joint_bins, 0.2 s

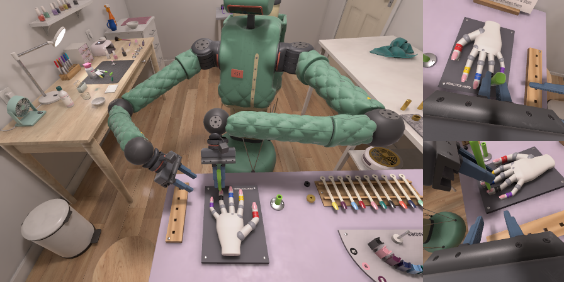R joints 70 42 -61 99 -72 74 -45, 799 -88 72, -7 70 -71, 99 11 0, 45. L joints 91 29 -87 112 -128 97 94, 794 16 90, 61 16 -78, 25 -97 0, 12. Torso joints 454. Base. Camera 1156 131 675, -67 -24 -71, -27 96 -7

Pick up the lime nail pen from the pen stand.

128 128 128 128 128 128 128 105 128 128 128 129 128 128 128 0 128 128 128 128
